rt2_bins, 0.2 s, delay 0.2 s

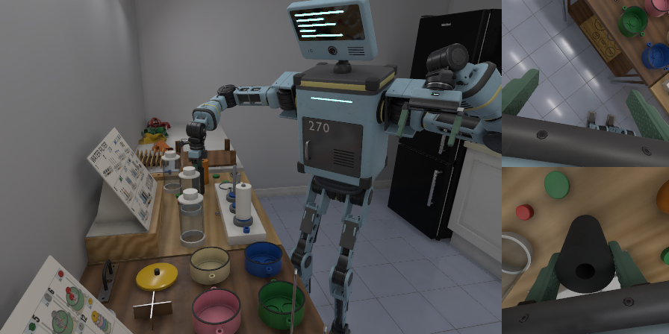R 347 -528 116, 1 -1 -100, -86 -51 0, 57. L 396 391 456, 44 -1 -90, 0 -100 1, 110. Base. Camera 1313 535 654, -75 -58 -33, -62 79 1

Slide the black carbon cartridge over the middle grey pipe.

0 129 134 165 128 128 128 137 128 128 128 128 128 128 0 128 128 128
